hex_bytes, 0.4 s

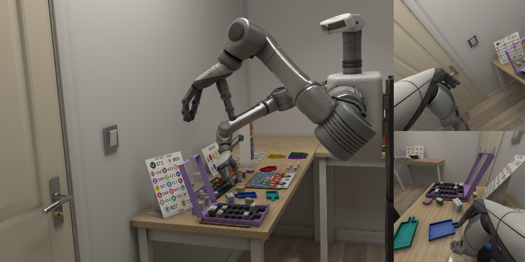R 145 550 1954, 43 87 -24, -57 6 -82, 24, tips 14 23 134, 16 78 135, 7 47 80, -11 43 71. L 30 154 1209, 0 100 0, 93 0 -36, 104, tips 9 10 133, 25 -112 135, 7 -113 135, -11 -113 131. Base. Camera 609, -1 16 99, 100 6 0

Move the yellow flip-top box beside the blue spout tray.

5BA60577A74C980843C66800800800800800800800800800800800800800800800800800800000800800800800800800800800800800800800800800800
